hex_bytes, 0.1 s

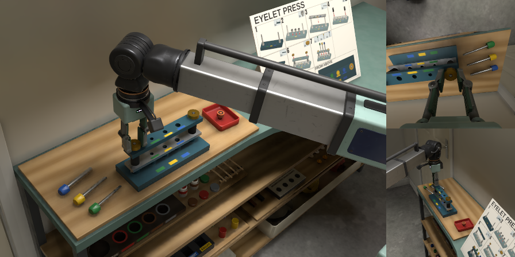R -83 710 752, 0 100 1, -81 0 -58, 27. Camera 842, 5 66 75, 100 -7 0

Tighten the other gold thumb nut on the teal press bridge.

7FF7FF800802803A9DCFA
